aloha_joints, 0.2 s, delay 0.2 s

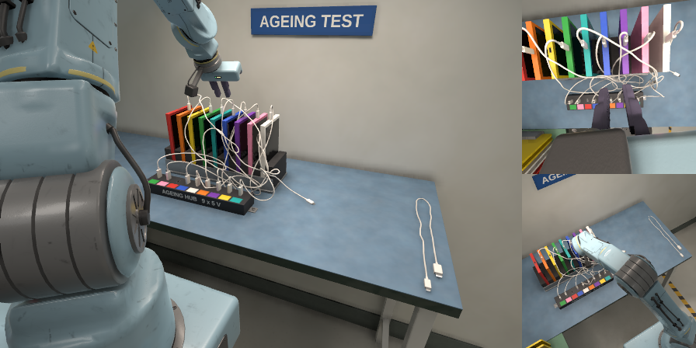R joints -35 32 -23 97 3 26 -3, 650 177 1104, 52 3 -85, 12 -99 4, 18. Torso joints 593. Camera -77 -248 1271, 82 34 -45, 38 -92 0
[-0.610, 0.559, -0.394, 1.695, 0.049, 0.457, -0.052, 0.25, 0.593]

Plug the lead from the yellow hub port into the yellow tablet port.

[-0.219, 0.453, -0.123, 1.884, 0.024, 0.499, -0.543, 0.25, 0.593]
